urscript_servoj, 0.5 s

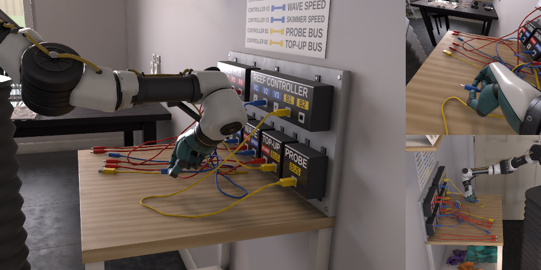R joints 12 54 68 97 -96 -56, 335 -459 46, -37 32 -87, 65 76 0, 0, tips 17 34 106, 19 56 108, 7 44 63, -10 41 57, -22 41 51. Torso joints 406. Base. Camera -236 -1115 373, 69 67 -26, 70 -72 1
servoj([0.2179, 0.9392, 1.1793, 1.6988, -1.6730, -0.9717])
rq_move(254)
set_thumb([0.017, 0.034, 0.106])
set_index([0.019, 0.056, 0.108])
set_middle([0.007, 0.044, 0.063])
set_ring([-0.010, 0.041, 0.057])
set_little([-0.022, 0.041, 0.051])
set_torso([0.406])
set_base([0.000, 0.000, 0.0000])

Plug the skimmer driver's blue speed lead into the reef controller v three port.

servoj([0.2328, 0.9262, 1.2376, 1.6518, -1.6980, -0.7920])
rq_move(255)
set_thumb([0.020, 0.054, 0.094])
set_index([0.023, 0.037, 0.095])
set_middle([0.007, 0.045, 0.062])
set_ring([-0.010, 0.042, 0.056])
set_little([-0.021, 0.040, 0.052])
set_base([0.000, 0.000, -0.0001])
